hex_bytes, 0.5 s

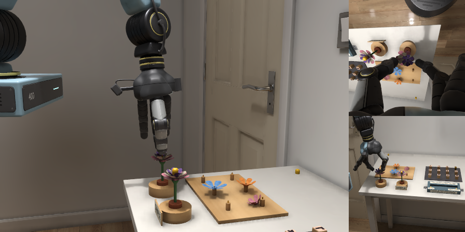R -35 204 809, 10 99 -13, -14 14 98, 44, tips 0 -35 176, 30 125 157, 0 33 178, -30 124 157. Camera 329, 0 17 99, 100 0 0

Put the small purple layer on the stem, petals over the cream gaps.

81D81B80C85D7573F1B55800800800800800800800800800800800800
